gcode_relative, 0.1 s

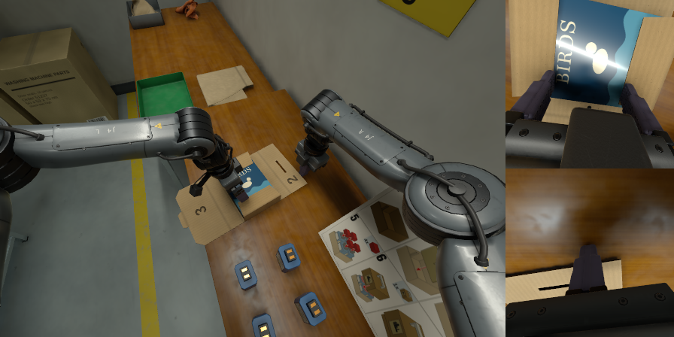R 635 -104 895, -3 4 -100, -76 -65 0, 0. L 529 113 928, 15 -18 -97, -76 -65 0, 93. Base. Head 9 57. Camera 230 11 1497, 54 9 -84, 15 -99 0

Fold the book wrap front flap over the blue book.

T1 G91 G1 X-1.9 Y2.5 Z12.0 A0.8 B0.5 C-0.1 S0.0
T2 G91 G1 X0.0 Y0.0 Z0.0 A0.0 B0.0 C0.0 S93.0
